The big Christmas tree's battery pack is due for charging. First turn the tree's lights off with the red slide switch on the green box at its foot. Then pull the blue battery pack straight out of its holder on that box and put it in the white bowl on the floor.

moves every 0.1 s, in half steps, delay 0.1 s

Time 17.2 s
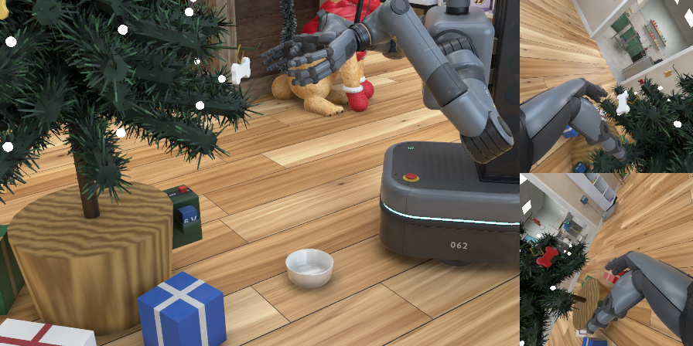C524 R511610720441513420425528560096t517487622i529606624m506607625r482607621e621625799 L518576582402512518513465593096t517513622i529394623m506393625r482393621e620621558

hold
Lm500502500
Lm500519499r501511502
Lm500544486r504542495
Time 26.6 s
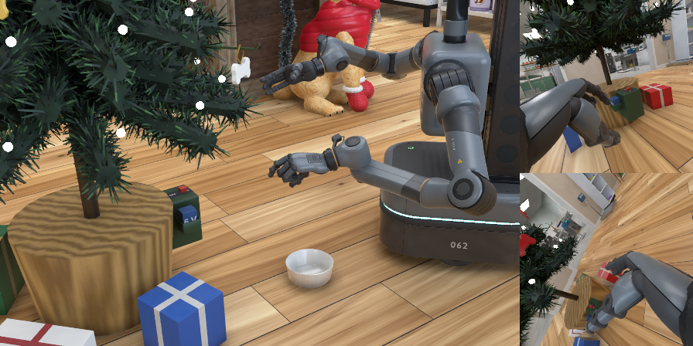C524 R511630720441513420425528560096t517487622i529606624m506607625r482607621e621644799 L510680639439576524578552535038t516491624i527417625m506456575r487460567e621662571

L403492516e413516526
L400492517e415512532
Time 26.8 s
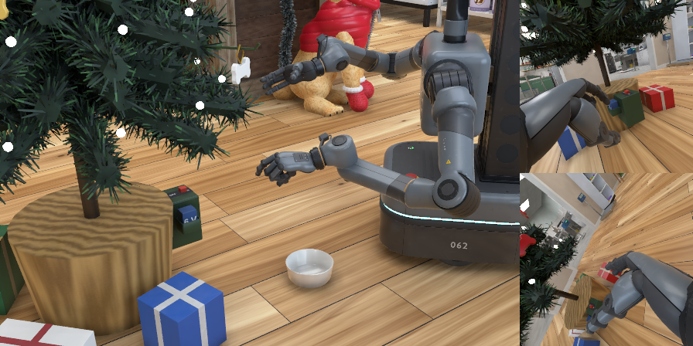C524 R511630720441513420425528560096t517487622i529606624m506607625r482607621e621644799 L498679641439576524578552535038t516491624i527417625m506456575r487460567e612664573

L398490517e416508535
L398490517e418502538
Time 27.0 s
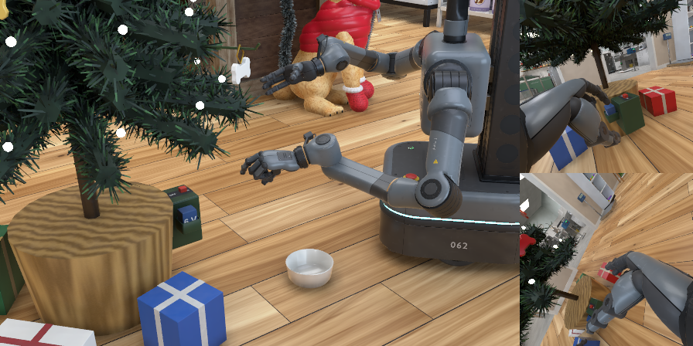C524 R511630720441513420425528560096t517487622i529606624m506607625r482607621e621644799 L487678643439576524578552535038t516491624i527417625m506456575r487460567e602666577

L398492517e421498542
L399492516e424494544
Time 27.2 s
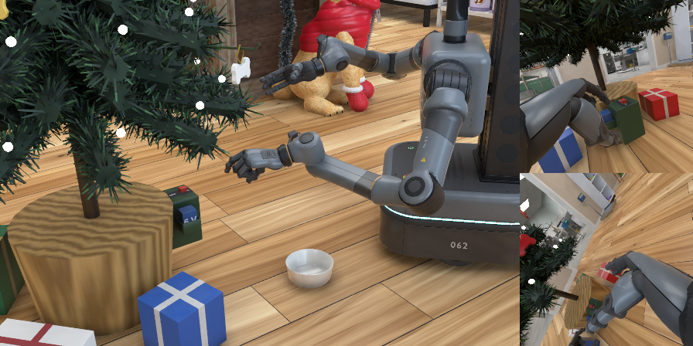C524 R511630720441513420425528560096t517487622i529606624m506607625r482607621e621644799 L479677644439576524578551535038t516491624i527417625m506456575r487460567e593666581

L401492515e427492546
L409492514502500501500e436490546
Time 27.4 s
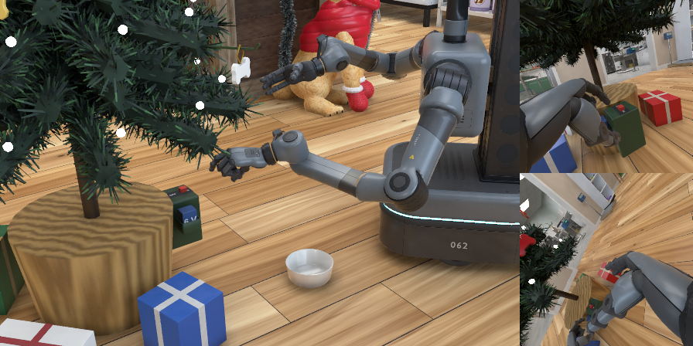C524 R511630720441513420425528560096t517487622i529606624m506607625r482607621e621644799 L465676647439576524578551535038t516491624i527417625m506456575r487460567e585665586

L431494511e453490538
L457498507e470492524
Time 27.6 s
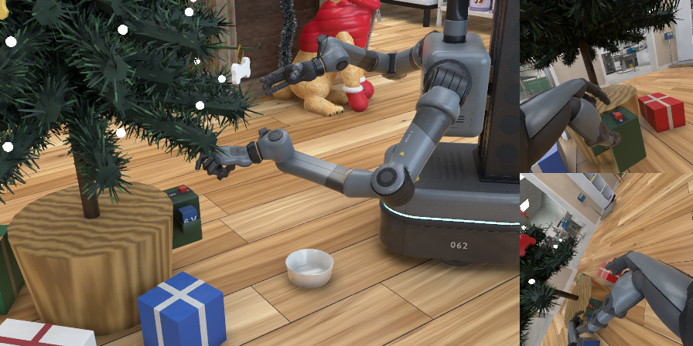C524 R511630720441513420425528560096t517487622i529606624m506607625r482607621e621644799 L456675648439576524578551535038t516491624i527417625m506456575r487460567e578664591

L475500504
L487500502
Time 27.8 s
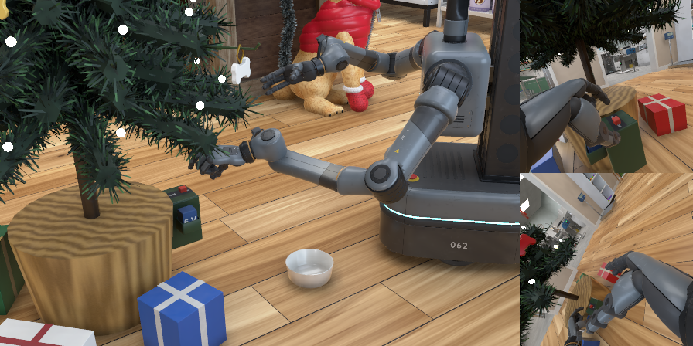C524 R511630720441513420425528560096t517487622i529606624m506607625r482607621e621644799 L452675649439576524578551535038t516491624i527417625m506456575r487460567e574663594

L496498500
hold
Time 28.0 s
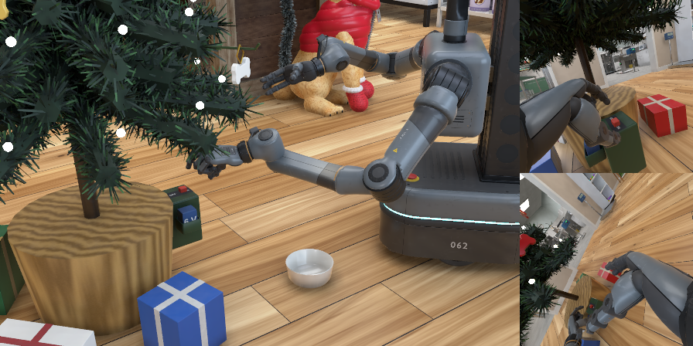C524 R511630720441513420425528560096t517487622i529606624m506607625r482607621e621644799 L451675649439576524578551535038t516491624i527417625m506456575r487460567e573663595

hold
L484508500
L465516501
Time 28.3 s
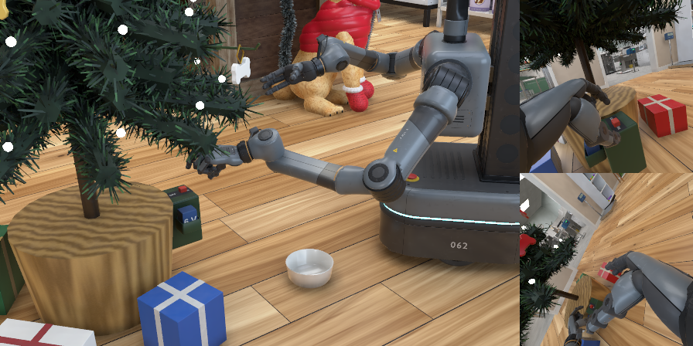C524 R511630720441513420425528560096t517487622i529606624m506607625r482607621e621644799 L451675649439576524578551535038t516491624i527417625m506456575r487460567e573663595

L450520503500502500500
L445520503
